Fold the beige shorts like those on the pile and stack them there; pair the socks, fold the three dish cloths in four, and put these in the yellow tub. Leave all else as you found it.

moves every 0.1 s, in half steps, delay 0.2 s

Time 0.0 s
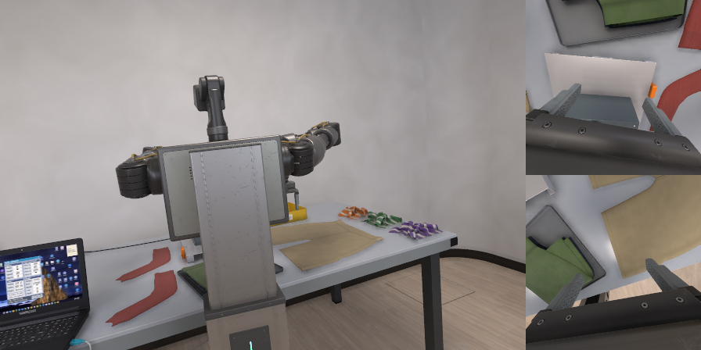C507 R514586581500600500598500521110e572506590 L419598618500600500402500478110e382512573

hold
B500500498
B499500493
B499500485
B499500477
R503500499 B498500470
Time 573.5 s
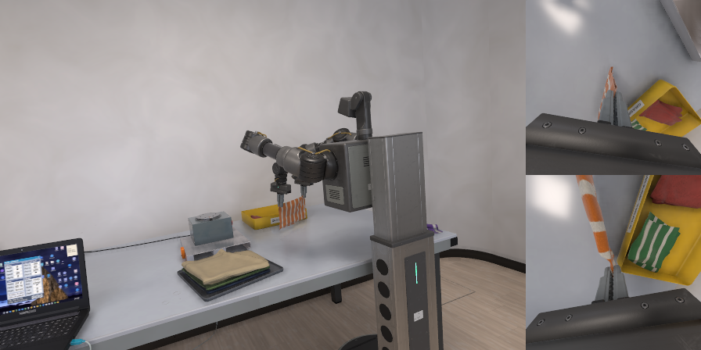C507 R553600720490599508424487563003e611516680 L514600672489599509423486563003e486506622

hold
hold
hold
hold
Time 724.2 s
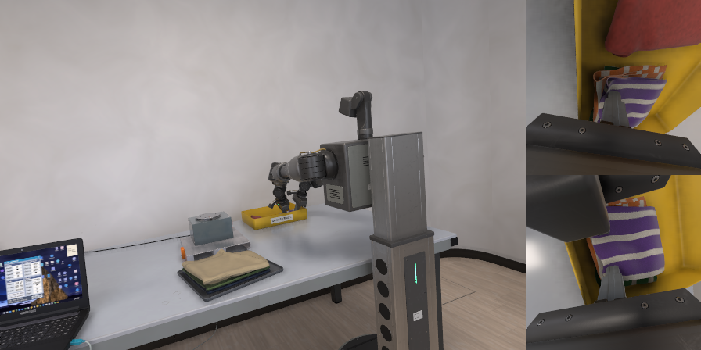C507 R538631740466590526468463587000e610561676 L521633734509590542467463587000e515549645

hold
R500490500 L501488498
R502478496500498500500e515514507 L501474494
R505462494 L501456489
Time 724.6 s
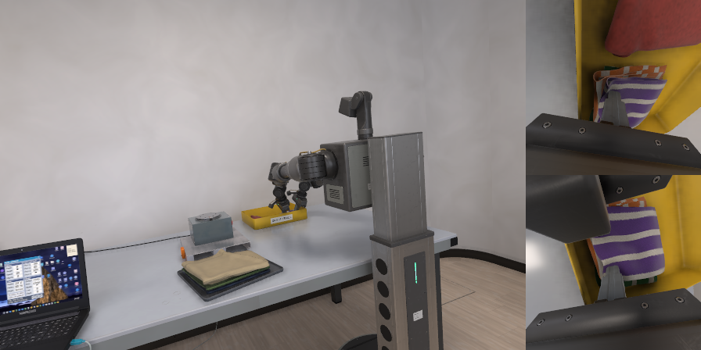C507 R538631739466590526468463587000e610561676 L521633734509590542467463587000e515549645

R509456491 L500448485
R510446487497500497500 L501442483497498501500
R515446483494500495500 L499446478493498501500
R516444481493502492500 L500444476488498501500
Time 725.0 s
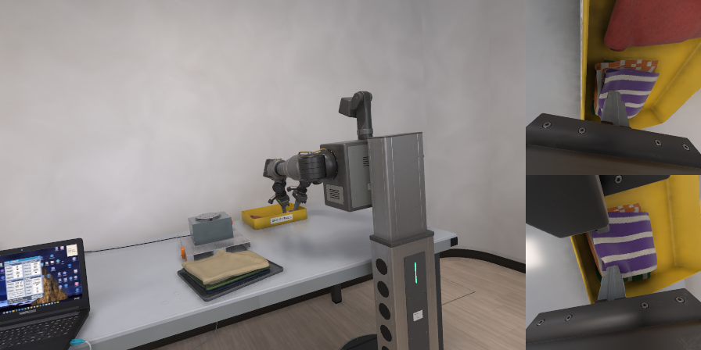C507 R539623738466590526467463587000e613564678 L521624732508590542467463587000e509543644

R518446480492502490500 L499446473486498502500
R518446480490502489500 L502446472484498501500
R519448478488502488500 L501446470483498503500
R521450474486502487500 L499446469482498501500
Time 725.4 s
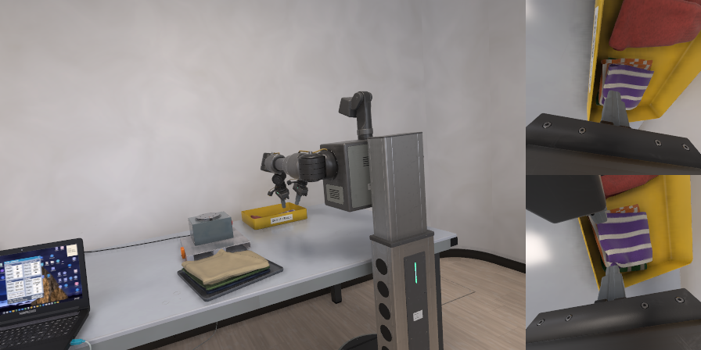C507 R542612735472593522466469589000e614560679 L521613727506593535466469589000e506535643

R521452474486502487500e485444500 L500450467482498501500
R517462477489500490500 L499462473485498500500
R513472482493500492500 L501472478488500501500
R509486491 L499488488
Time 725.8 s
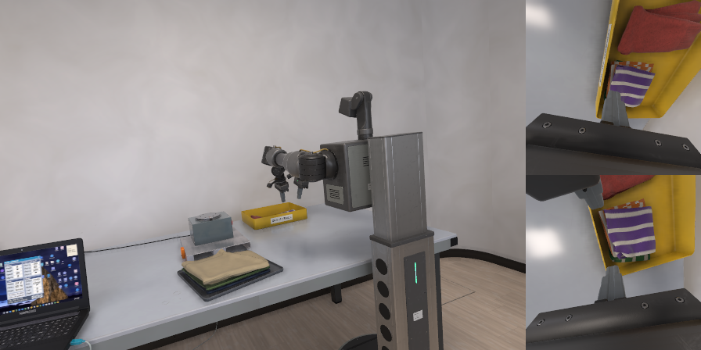C507 R547602730480597514465479592000e612549680 L521602720505597524465479591000e509527643

hold
hold
L500500500
hold
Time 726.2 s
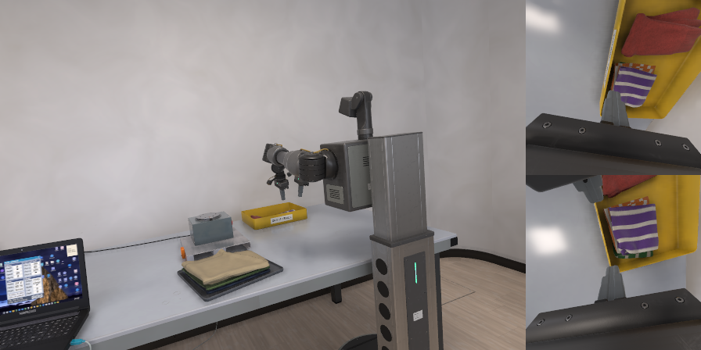C507 R548600729483598512465482592000e611545680 L521600718505598521465482592000e510524644

Re499514497
R498498499e500534496
Re497556488
Re491562481
Re488562474
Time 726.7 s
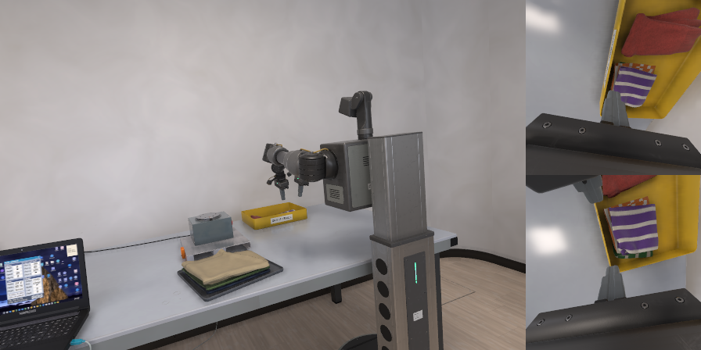C507 R548600729482598512465482592000e611548680 L521600718505598521465482592000e511524644

R502502501e486558474
Re487554472
Re488548473
R501500498500500500500e490542473
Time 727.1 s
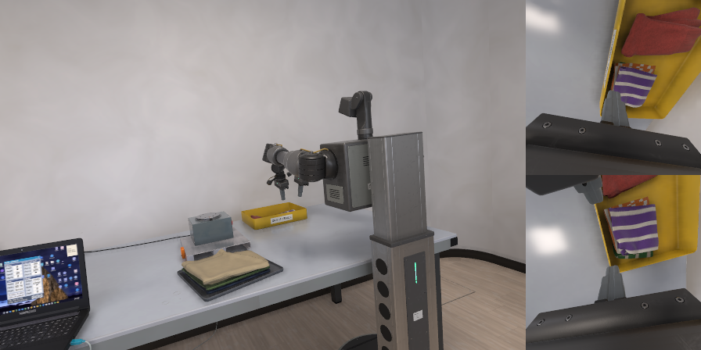C507 R548600729482598512465483592000e609560675 L521600718505598521465482592000e511524644

R501500498e494534480
Re495528482
Re496524485
Re497520488
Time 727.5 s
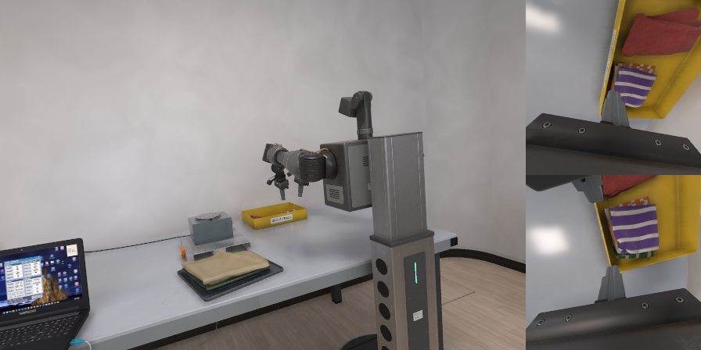C507 R548600729482598511465483592000e607568670 L521600718505598521465482592000e511524644

hold
Re497512492
R500500500500500500540 L500500500500500500540
R502498496504502500540 L501498494500500500540
